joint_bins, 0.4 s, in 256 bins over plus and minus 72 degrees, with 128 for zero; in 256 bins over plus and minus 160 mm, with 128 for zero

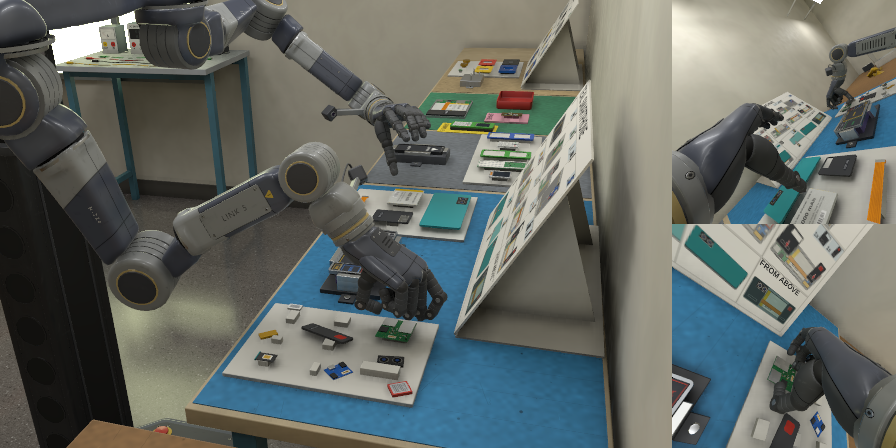R joints -22 30 15 90 -14 -82 8, 569 -129 25, 0 0 -100, 100 -7 0, 30, tips 16 16 107, 16 78 107, 6 44 75, -10 40 66, -21 39 60. L joints 79 89 -128 78 -155 -64 -131, 476 303 117, 43 -64 -64, -36 53 -77, 96, tips 15 12 123, 21 -106 124, 4 -106 125, -13 -107 122, -28 -104 102. Torso joints 542. Base. Camera 749 -922 528, -29 87 -40, 95 30 -4

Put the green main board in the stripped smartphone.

128 128 128 128 128 129 128 80 128 128 128 128 128 128 128 128 128 128 128 128 128 128 128 128 128 128 128 128 128 128 255 128 128 128 128 128 128 128 128 128 128 128 128 128 128 128 128 128 128 128
